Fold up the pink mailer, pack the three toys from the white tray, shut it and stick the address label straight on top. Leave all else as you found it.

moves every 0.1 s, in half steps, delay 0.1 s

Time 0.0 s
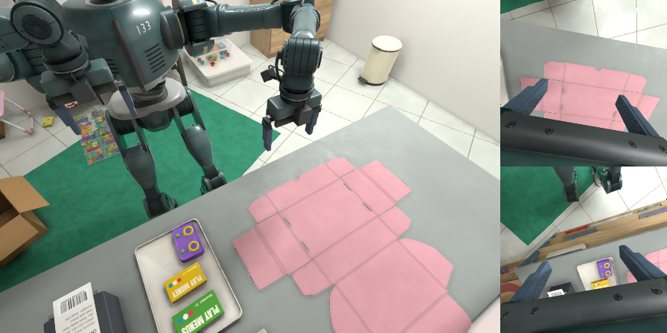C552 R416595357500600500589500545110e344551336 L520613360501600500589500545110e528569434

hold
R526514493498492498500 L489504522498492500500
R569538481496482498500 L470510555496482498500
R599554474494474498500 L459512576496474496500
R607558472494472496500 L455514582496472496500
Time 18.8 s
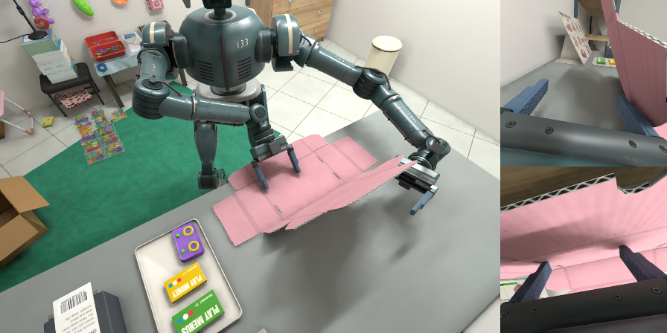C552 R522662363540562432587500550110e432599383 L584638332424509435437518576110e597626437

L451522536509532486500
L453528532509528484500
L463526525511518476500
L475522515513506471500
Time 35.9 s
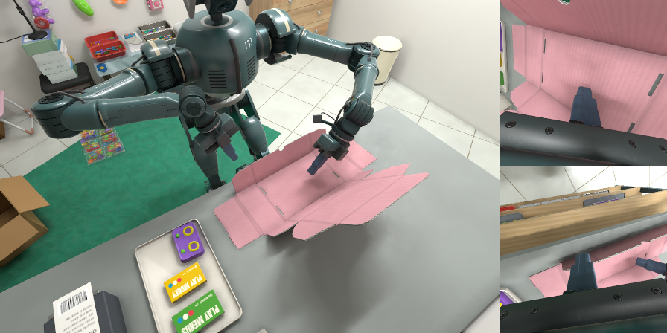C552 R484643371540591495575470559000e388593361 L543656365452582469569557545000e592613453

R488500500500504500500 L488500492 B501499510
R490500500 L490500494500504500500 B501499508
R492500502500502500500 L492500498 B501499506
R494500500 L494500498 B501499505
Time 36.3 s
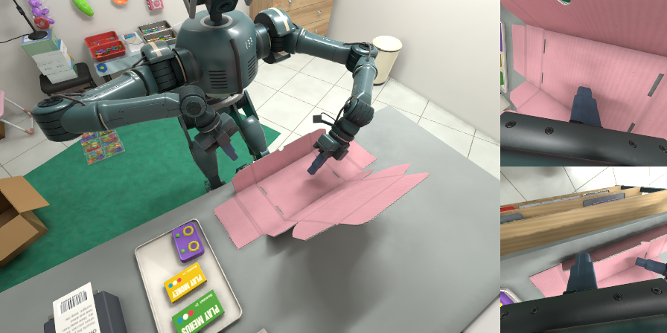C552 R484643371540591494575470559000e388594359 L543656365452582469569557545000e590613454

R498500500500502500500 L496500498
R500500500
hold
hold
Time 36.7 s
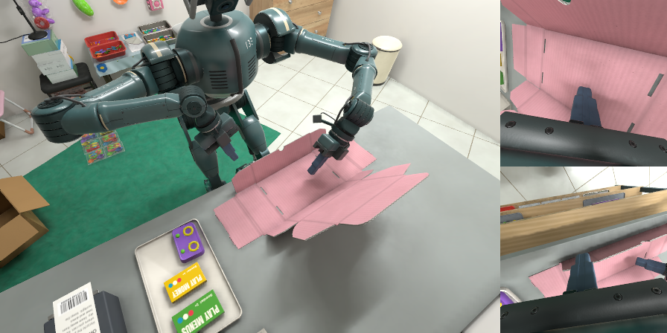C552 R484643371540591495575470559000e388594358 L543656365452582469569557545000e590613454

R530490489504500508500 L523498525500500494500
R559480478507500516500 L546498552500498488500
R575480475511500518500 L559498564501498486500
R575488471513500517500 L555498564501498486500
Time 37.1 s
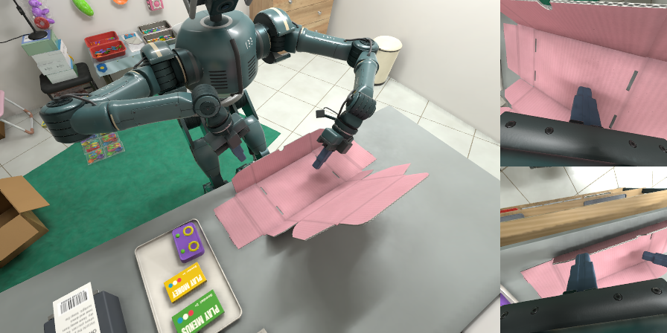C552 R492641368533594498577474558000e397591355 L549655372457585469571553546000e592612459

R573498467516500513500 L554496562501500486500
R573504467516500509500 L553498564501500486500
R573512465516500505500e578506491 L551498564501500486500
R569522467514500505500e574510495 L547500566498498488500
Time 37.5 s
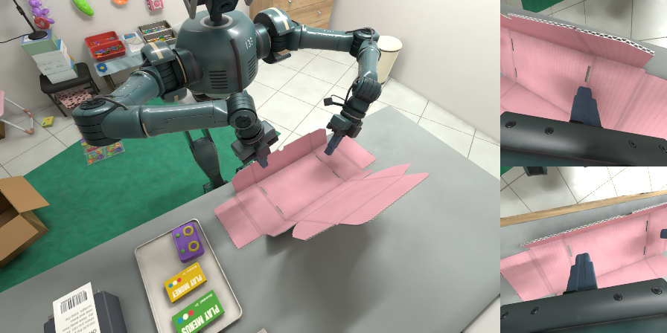C552 R508640361525596509580474555000e417589351 L560655385466589468576545546000e597610473

R551546474510500502500 L543502570498498488500
R531568483 L537502574499500486500
R517582487502500498500 L525498575497500482500
R512580490 L511498576497498482500
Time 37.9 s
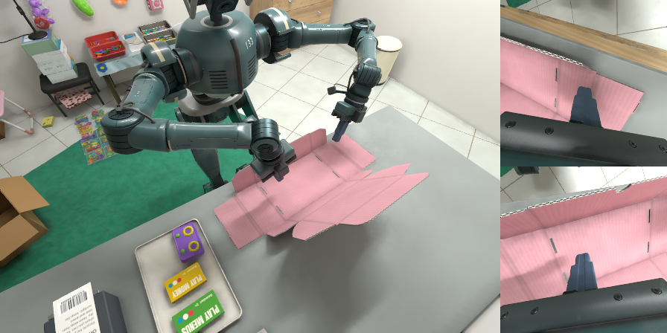C552 R518651356523596516580472553000e429594349 L569655400476591466580538546000e598609490

R508558494 L487498570499498486500
R504530498 L462498555498498490500
R500518498 L447504528498500492500e496494510
R500518500 L442510504500500496500e503494478
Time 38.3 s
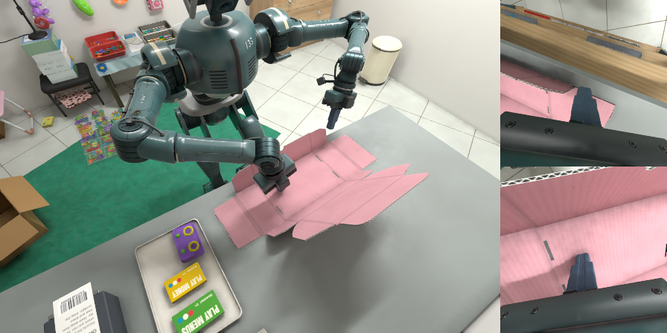C552 R519662355524596516580471553000e431600349 L565654414486592464583531546000e596608504

R500518500 L437516483e510500452
R498518500 L443518474e508502440
R498520500 L481504463502500504500
L526486455502500508500
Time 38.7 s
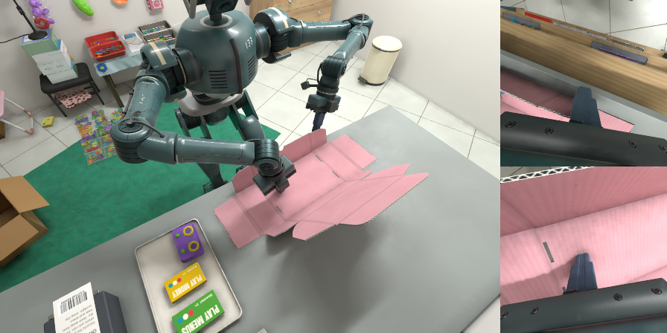C552 R519663355525596516579471553000e431601348 L553657410487592464583530546000e598608496

L538480447506502510500
L528482439508502510500
L511484432510500508500
L493486434512500508500
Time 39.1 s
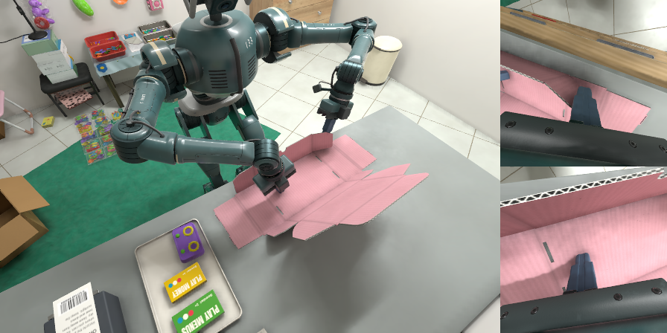C552 R519663355525596516579471553000e431601348 L559653399480593468581534547000e598607487

L475490435514500509500
L462494442516500507500
L448504456520500505500e477484413
Re502502500 L439512472524500503500e473488417
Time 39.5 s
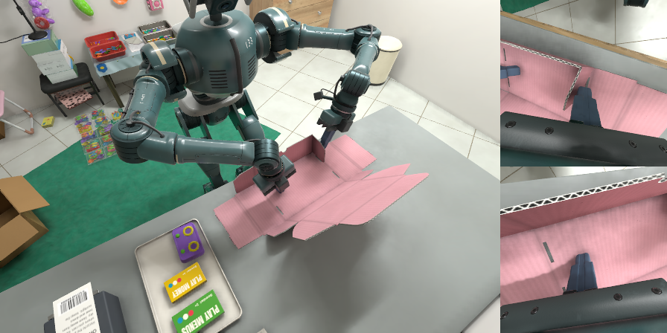C552 R519663355525596516579471553000e431601348 L553651387475595479580532551000e596606469

L434518489526500499500e473492429
L436520503522500497500
L462516506514500499500
L486506503
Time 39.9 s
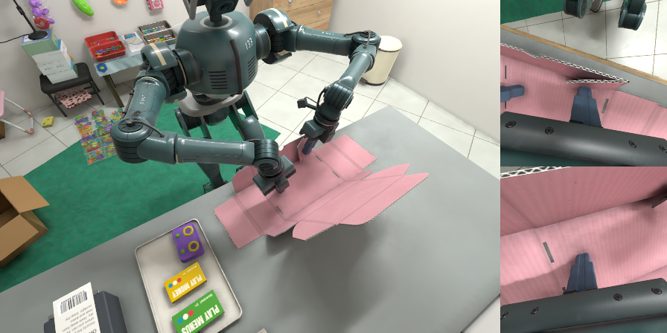C552 R519663355525596516579471553000e431601349 L540655385476597495580523556000e590604454

hold
hold
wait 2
L502502498
hold
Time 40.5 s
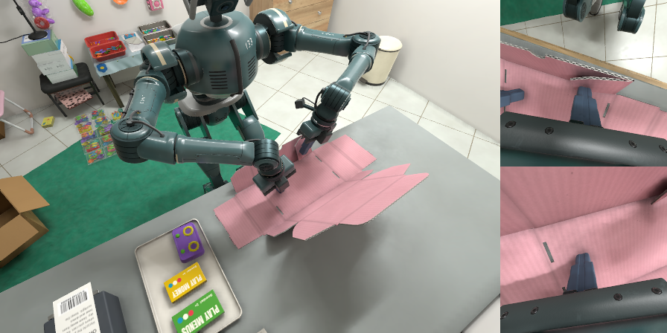C552 R519663355525596516579471553000e431601349 L539655385475597496580523556000e589604452

hold
L500502498
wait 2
L538492490486498503500
L577484481476494507500
L597488488480478507500
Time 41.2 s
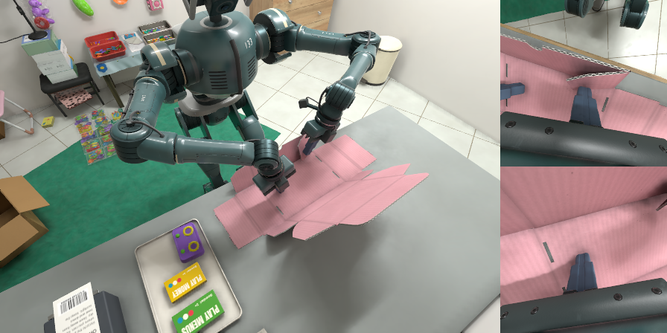C552 R519663355525596516579470553000e431601349 L544654384474596489579527555000e591605455

L598496496492460508500
L598502500504444506500
L594508500512436504500
L590512498516432503500
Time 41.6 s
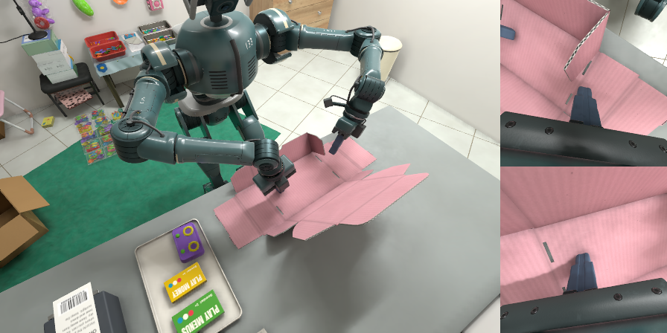C552 R519663355525596516579471553000e431601349 L565653383475594477556533576000e595607467

L588514492518432503500
L585514485518432503500e496488488
L579516479518432503500
L572514461514432505500
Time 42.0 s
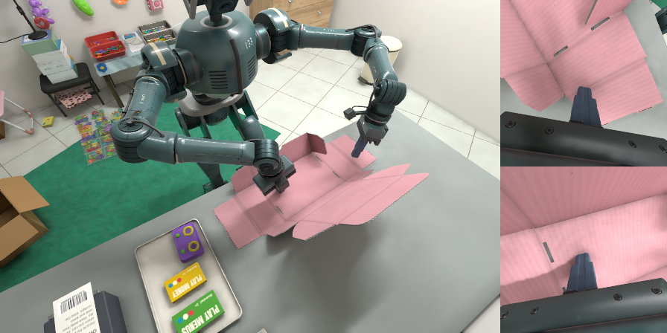C552 R519663355525596516579471553000e431601349 L581655382482596479517525595000e595606468

L561516438512432510500
L549514424507434514500
L533512421501440520500
L493508428487458535500
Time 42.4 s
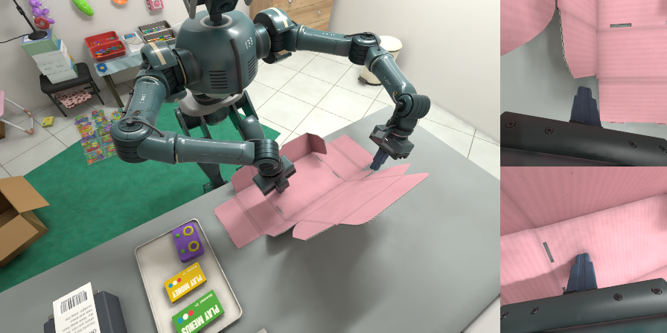C552 R519663355525596516579471553000e431601349 L594658371485597479468515593000e591606456

L456504440472480545500
L451492486469506527500
R500518500 L457480532472528501500
L454480546475542485500
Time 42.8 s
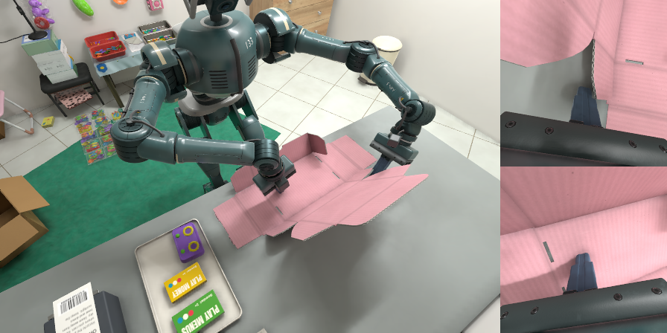C552 R519663355524596516580471553000e431601348 L589657362467586462451519585000e590612454

L458482542477548479500
L459482530477550475500
L457482520477552471500
L456486510477554469500e505488518
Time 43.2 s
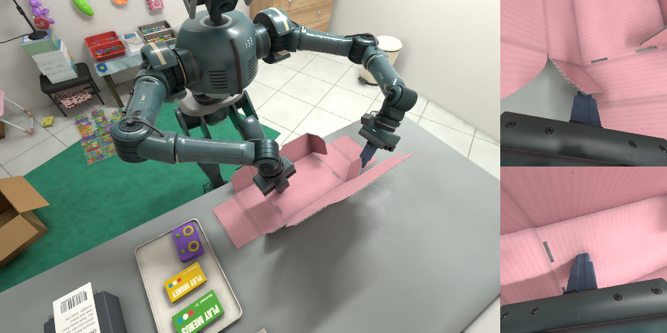C552 R519663355524596516580471553000e431601349 L580653370467585458487540591000e595612467

L456488502479554469500
L456492496479554467500
L454494490481554467500
L455500482483552465500
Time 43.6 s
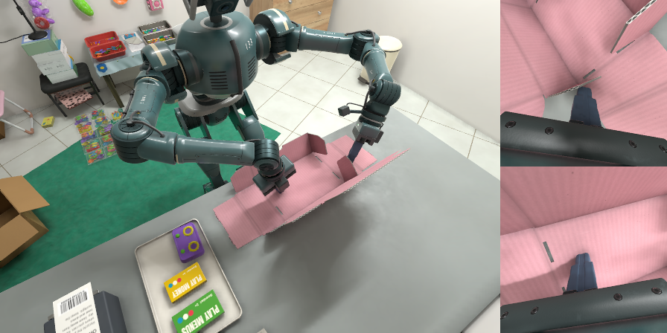C552 R519663355524596516580471553000e431601349 L571651371472585457532551580000e596610469

L457504472486550461500
L461512462488548459500
L464516455490544460500
L474524445494534462500
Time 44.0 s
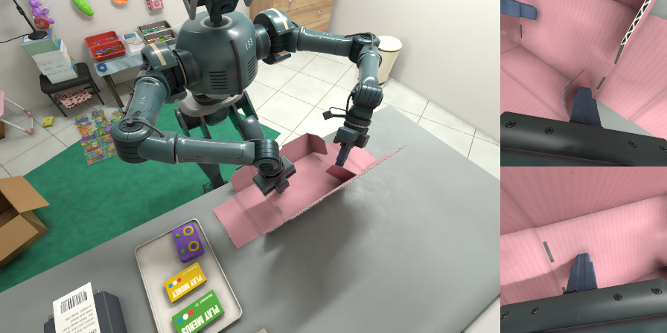C552 R519663355524596516580471553000e431601349 L562651365481588457571543555000e593609461

L480528447497520468500
L474524487513508482500
L463514531528500497500
L460512552536496501500
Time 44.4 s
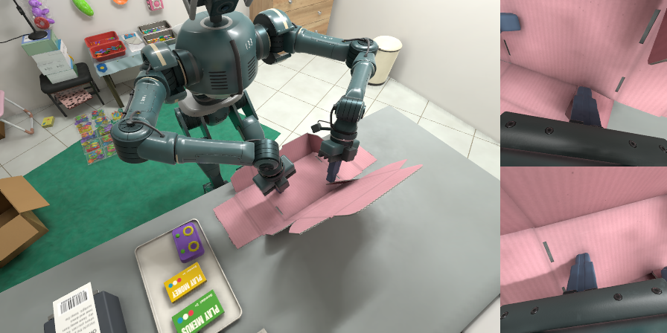C552 R519663355524596516580471553000e431601349 L556656359492592462585526546000e588608450

L464516557540496502500
L472522557540496498500
L480522553536496495500
L487516533524498497500
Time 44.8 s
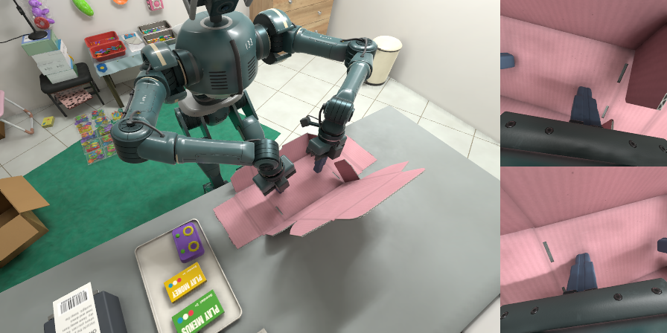C552 R519663355524596516580471553000e431601349 L549659371494599489583512554000e585605445

L496506512
hold
hold
hold
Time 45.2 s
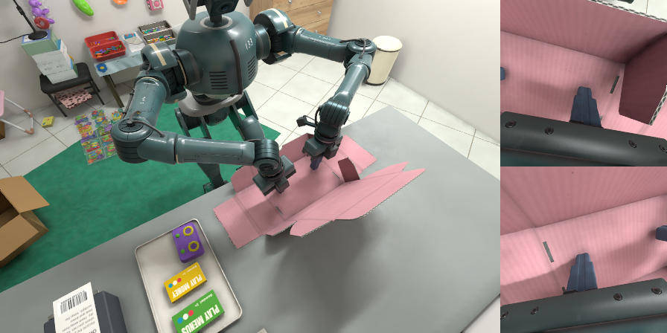C552 R519663355524596516580471553000e431601349 L548660374495600496583507555000e584605443

R496500498504500496500 L502512498
R492482496506500492500 L502524498
R490466494506500490500 L500528500
R486458491506500488500 L498524500
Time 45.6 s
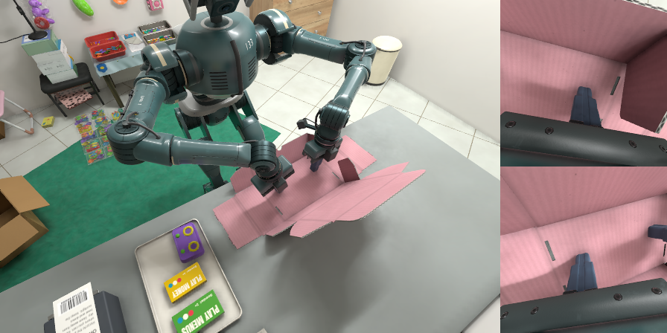C552 R518661354528594518578467552000e429601348 L548663374494600496583507556000e584606443

R463472479505500482500e428496501 L498526500
R433486465501500478500
R413494463495500482500
R407498468490500492500
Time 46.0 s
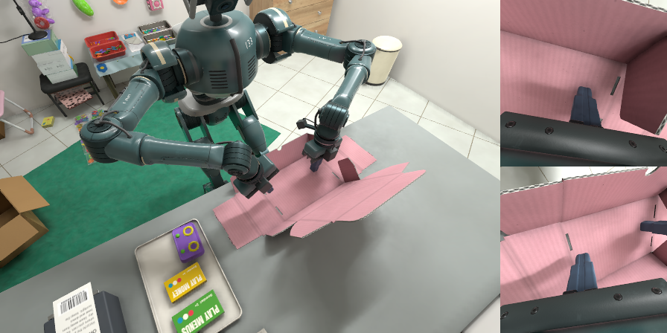C552 R508655349540590520573456552000e415601349 L548663374495600495583507555000e584606443

R405500476486500499500
R405502484484500503500 L498526500
R406502504482502505500
R415502527482502505500
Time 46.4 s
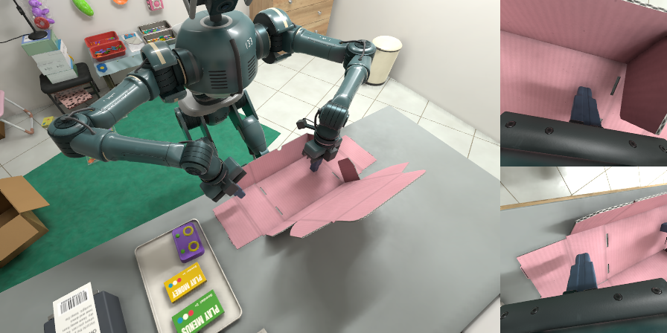C552 R487655345541591509573461556000e393603355 L548663374495600495583507556000e584606443

R444504554484502505500
R477506573488502504500
R519516577e516490491
R550520560
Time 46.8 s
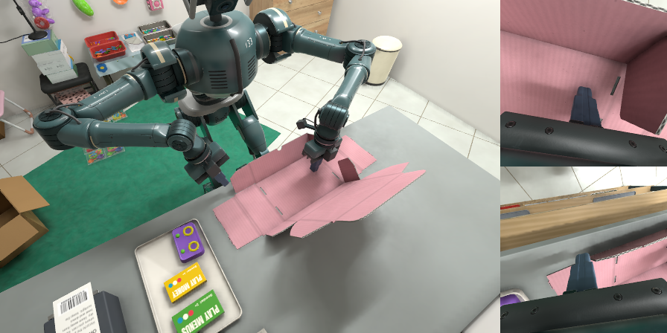C552 R477656358539592498575469559000e381604362 L548663374495600495583507556000e584606443

R550508510504498500500
R535490463508498500500
R536480443510500500500
R546484448512500504500
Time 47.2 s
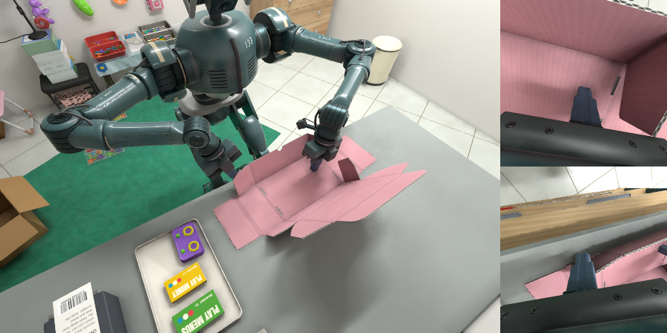C552 R486655359539592501574468558000e389602357 L548663374495600495583507556000e584606443

R557488464514500507500
R565492477514500509500
R570498495514500511500e589486478
R570504511514500513500e589482484
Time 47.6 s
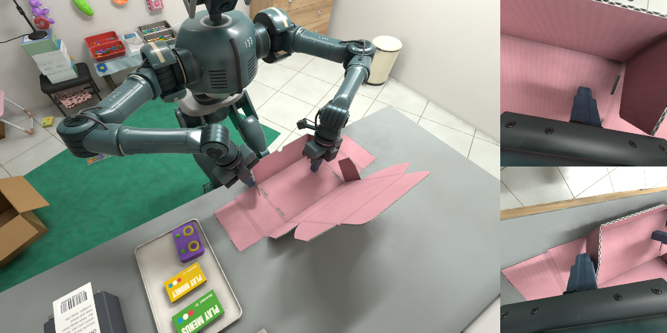C552 R498652352534593510576466556000e402600352 L548663374495600496583507555000e584606443

R563504533513502517500e593488488
R550510546513502523500e586492493
R534518557509500524500
R520522559505498522500
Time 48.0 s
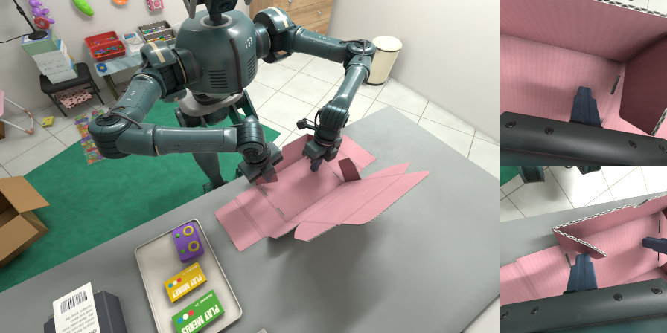C552 R510653360521596519581472552000e421597349 L548663374495600495583507555000e584606443

R508514538
R503506514502500504500
hold
hold
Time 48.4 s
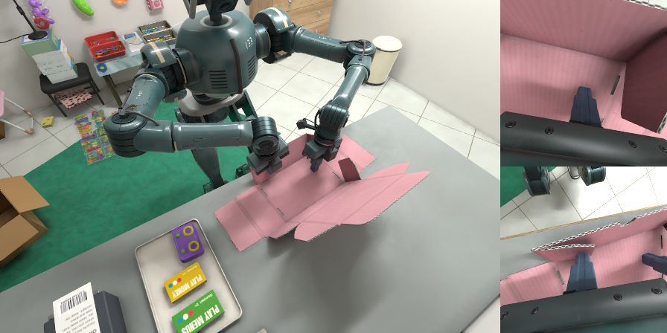C552 R512656367513597521582478552000e430596349 L548663374495600495583507555000e584606443

R496492460499500486500
R487484421497504474500
R474488403501522478500
R468496407504542490500
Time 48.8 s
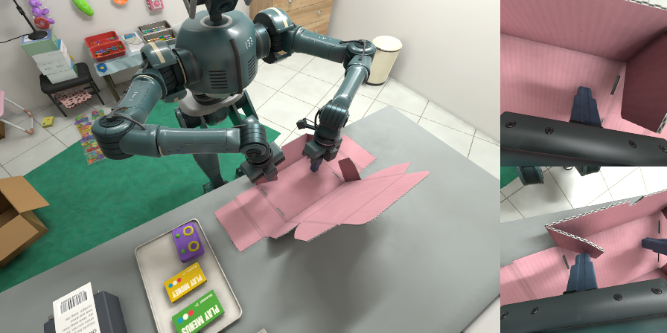C552 R510653357525595519581469550000e423598349 L548663374495600495583507555000e584606443

R464504410508556500500e456498504
R461510412510564508500
R469512413510568512500
R475514415507568516500
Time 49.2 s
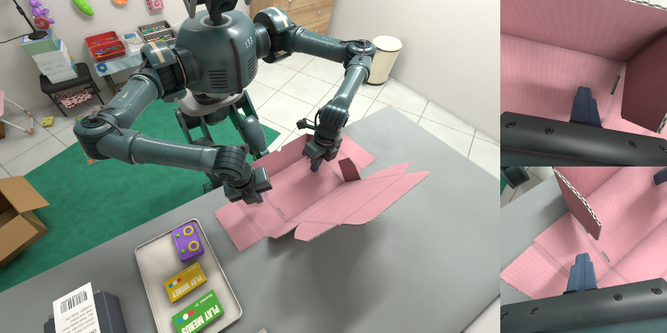C552 R503654341530594514593467517000e413599349 L548663374495600495583507555000e584606443

R481514417507568516500
R489514420509568514500
R511516418512568510500
R533516421514568507500
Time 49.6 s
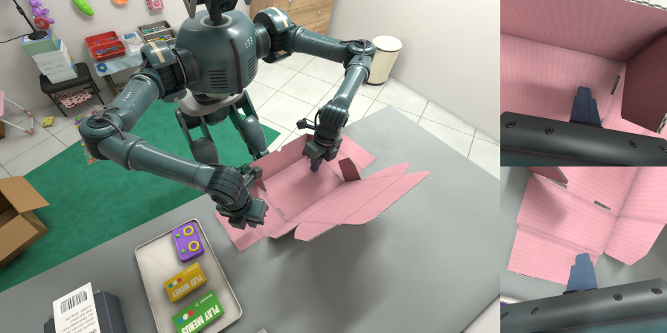C552 R498656321525597506590479462000e415598349 L548663374495600495583507555000e584606443

R551514426516566501500
R561512438520562493500
R573510477527544475500
R571506519530520459500
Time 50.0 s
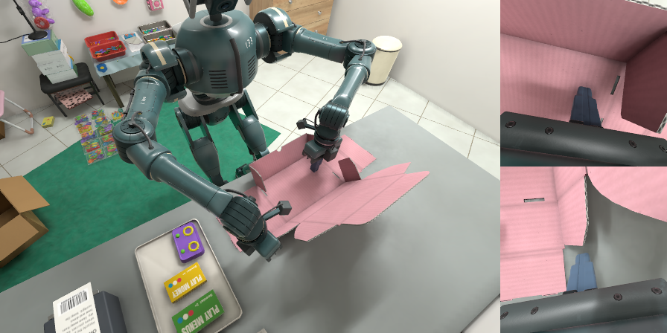C552 R509659307529595508562487423000e432602348 L548663374495600495583507555000e584606443

R530494541514492461500e450520494
R486480549491470472500
R476480559477458483500
R478482555471452487500
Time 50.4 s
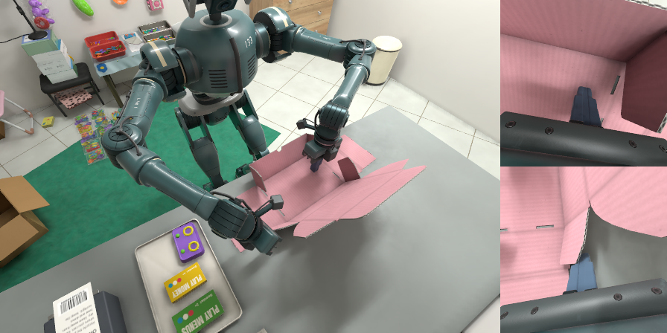C552 R512656315550585516564476428000e424605348 L548663374495600495583507555000e584606443

R488482550468448489500
R498482546466448489500
R508486546464446491500
R512490543462446492500
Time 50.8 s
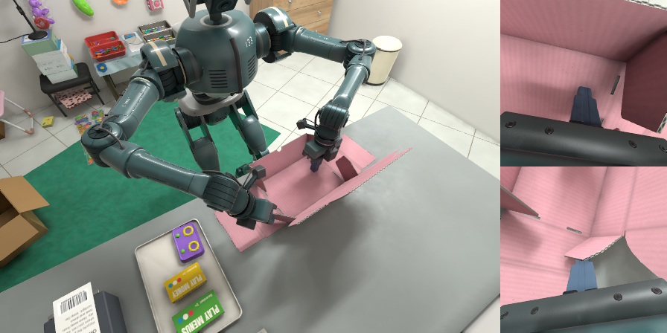C552 R510652326552585513582456464000e414605349 L548663374495600495583507556000e584606443

R520494539462446494500
R527496537462448494500e514490499
R535500533462448498500e522486499
R541504530460448500500
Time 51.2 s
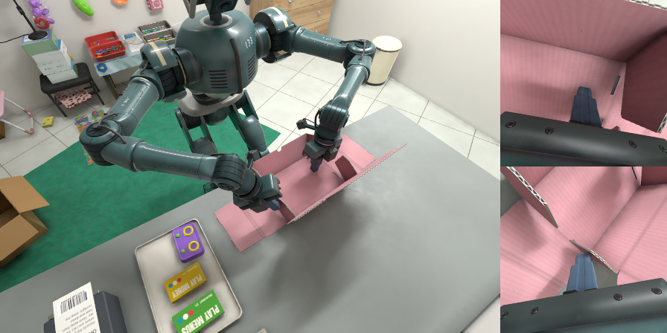C552 R515651334551586508585449511000e413603349 L548663374495600495583507556000e584606443

R549510522460452504500
R555516514458456506500
R560524502462468508500
R560528492468480509500
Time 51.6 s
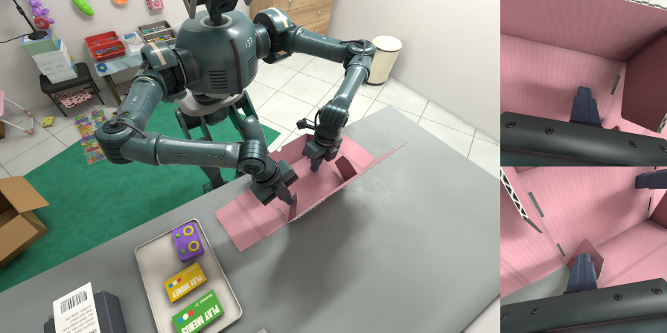C552 R525653339546589498576462553000e423601348 L548663374495600495583507556000e584606443

R538520492480492505500
R514510495
hold
hold
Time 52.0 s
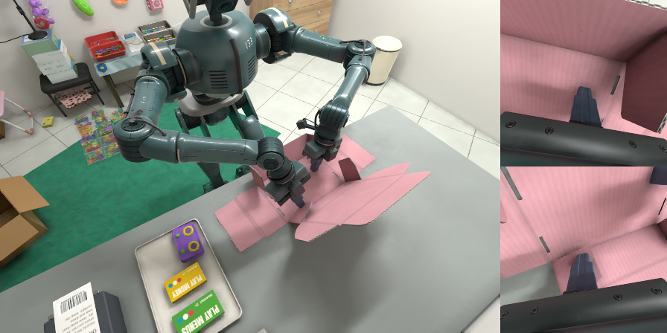C552 R532656338544589489573472562000e433600349 L548663374495600495583507556000e584606443

hold
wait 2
R502504496
hold
hold
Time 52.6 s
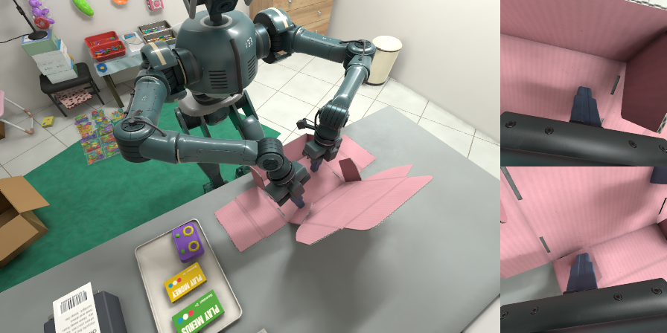C552 R532656337544589489573471561000e433601349 L548663374495600495583507556000e584606443

hold
R466474505518510495500
R431446511534518493500
R408436510530516507500
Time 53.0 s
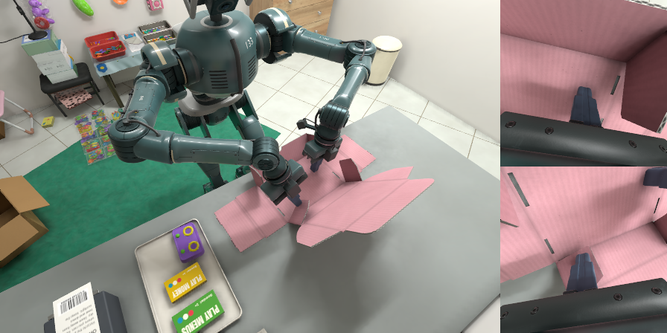C552 R527652338545589495576465555000e430601348 L548663374495600495583507556000e584606443

R404448510517504525500
R396466496507494536500e464462509
R391486476502490540500
R394506456498488538500
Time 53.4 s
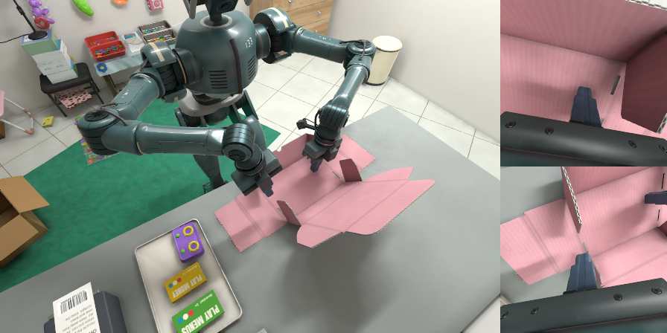C552 R506643339529596503582473551000e417595349 L548663374495600495583507556000e584606443

R398522442495488536500
R402532438493488532500
R406540438493490528500
R416556443495494518500e466512505
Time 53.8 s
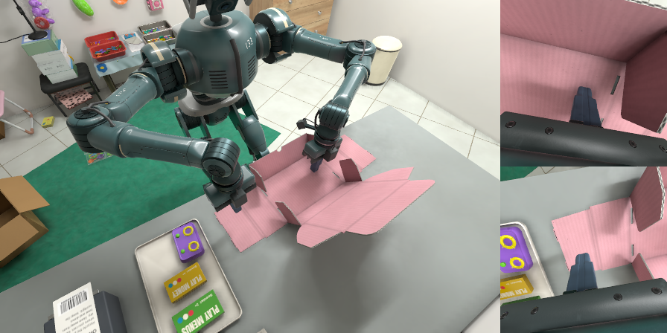C552 R485647328506600501581495558000e411594350 L548663374495600495583507556000e584606443

R432564451
R459546470500498502500
R486520489
hold
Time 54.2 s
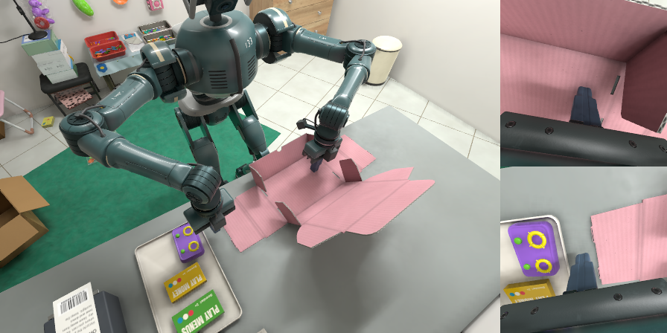C552 R473657320500600500580500560000e404598351 L548663374495600495583507556000e584606443

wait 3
R502500500
hold
R502500498
hold
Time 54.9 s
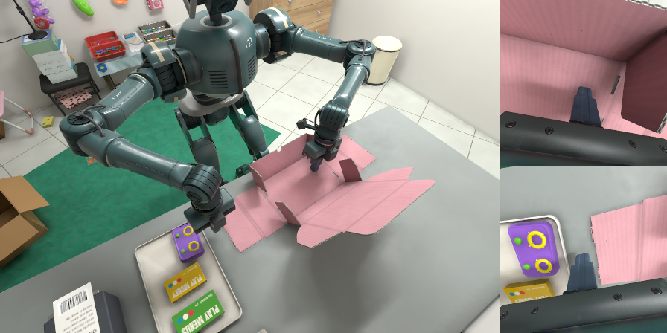C552 R473657320500600500580500560000e404598351 L548663373495600495583507556000e584606443

hold
hold
R500524498
R500544498
R502548500
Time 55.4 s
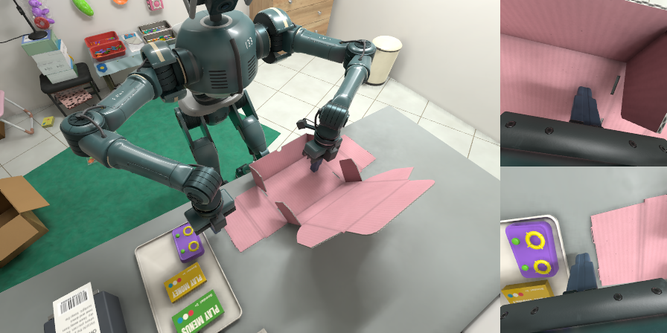C552 R473660320500600500580500560000e405598351 L548663373495600495583507556000e584606443

R506534502
R510520504
R514512507
R520512511
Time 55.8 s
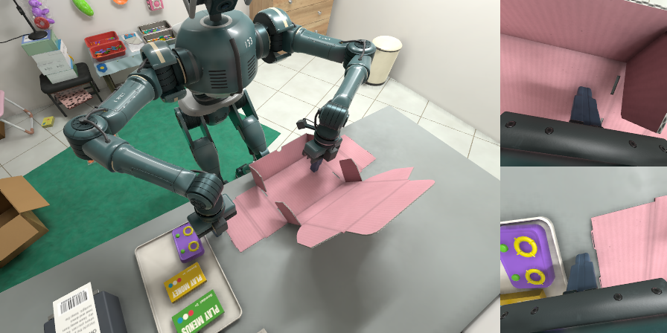C552 R473664320500600499580501560000e405601351 L548663373495600495583507556000e584606443

R524512513
R518512511
hold
R512506506502500498500
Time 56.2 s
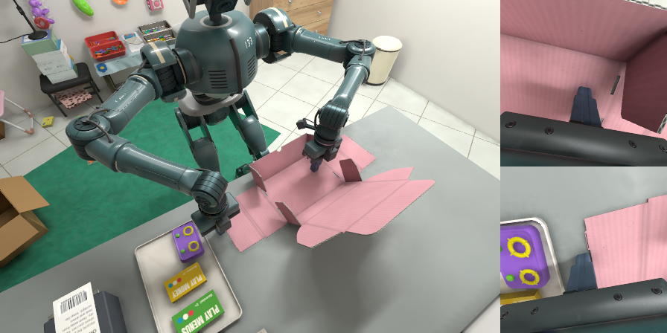C552 R475664321499600499580501560000e407601350 L548663373495600495583507556000e584606443

R512500506
R508492504502500496500
R508488502502500494500
R508488502496500488500
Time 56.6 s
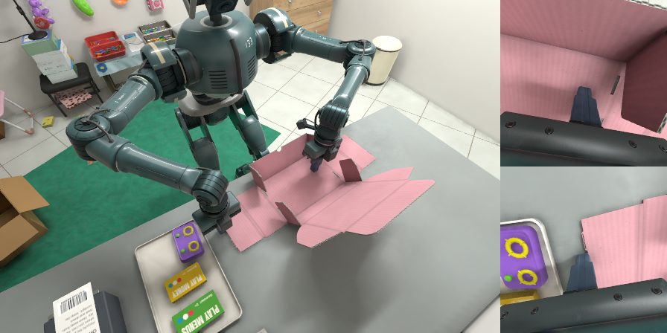C552 R476663322501600500580500559000e407600350 L548663373495600495583507556000e584606443

R508492502489502480500
R508494502483502473500
R508494502483502473500
R508494504485502473500
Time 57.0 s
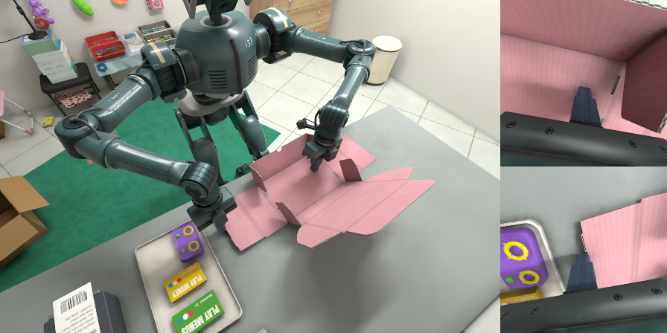C552 R476662322514598490581494558000e399601352 L548663373495600495583507556000e584606443

R508494504487504473500
R508494504497506472500
R510492506509508470500
R510492508517508469500
